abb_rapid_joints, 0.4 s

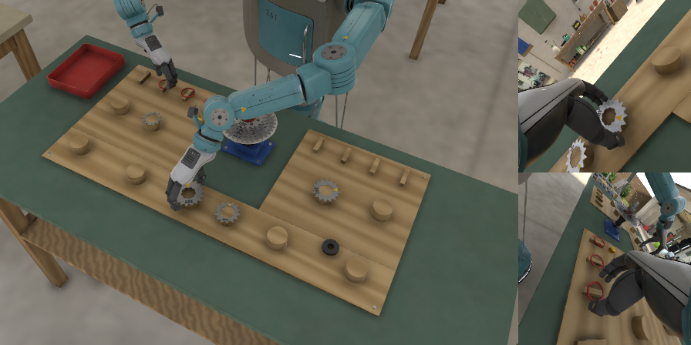R joints 89 64 -86 112 102 -52 -34, 469 -203 37, 1 1 -100, 26 97 1, 51, tips 15 14 124, 24 80 126, 6 80 126. L joints 102 17 -103 55 68 -51 50, 734 139 42, 2 0 -100, -100 0 -2, 74, tips 15 -2 124, 24 -91 125, 6 -92 125. Torso joints 218. Base. Camera 1160 662 960, -50 -36 -79, -61 79 2
T_ROB_R: MoveAbsJ [89.5,63.8,-85.8,112.2,102.1,-52.5,-33.9], vmax, fine, tool0;
T_ROB_R: g_MoveTo 50.9;
T_ROB_R: Set_thumb [14.9,14.0,124.1];
T_ROB_R: Set_index [24.1,79.7,125.7];
T_ROB_R: Set_middle [6.4,80.1,125.7];
T_ROB_L: MoveAbsJ [101.9,16.8,-102.7,55.4,68.2,-51.3,50.4], vmax, fine, tool0;
T_ROB_L: g_MoveTo 74.1;
T_ROB_L: Set_thumb [15.2,-2.4,124.4];
T_ROB_L: Set_index [24.0,-91.4,125.5];
T_ROB_L: Set_middle [6.4,-91.7,125.3];
Set_torso [217.6];
Set_base [0.0,0.0,0.0];

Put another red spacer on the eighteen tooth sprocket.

T_ROB_R: Set_thumb [15.1,13.4,124.1];
T_ROB_R: Set_index [24.1,79.8,125.7];
T_ROB_L: MoveAbsJ [104.1,17.4,-101.2,56.3,69.5,-54.0,49.0], vmax, fine, tool0;
T_ROB_L: g_MoveTo 59.6;
T_ROB_L: Set_thumb [15.3,-5.4,125.0];
T_ROB_L: Set_index [23.9,-89.5,125.7];
T_ROB_L: Set_middle [6.3,-90.1,125.3];
Set_base [0.0,0.2,0.0];
